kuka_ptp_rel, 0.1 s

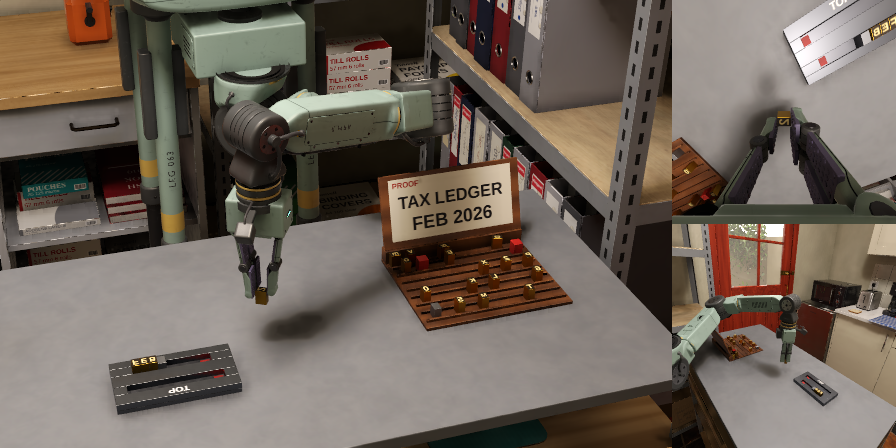R joints -41 107 73 106 68 102 -37, 657 -115 109, -1 0 -100, -54 -84 0, 16. Torso joints 599. Base. Camera 1943 -467 998, -81 29 -51, 34 94 0

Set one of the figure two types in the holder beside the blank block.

PTP_REL {A1 2.79, A2 -0.50, A3 0.23, A4 -1.60, A5 0.78, A6 0.44, A7 6.15}
GRIP(10.4)
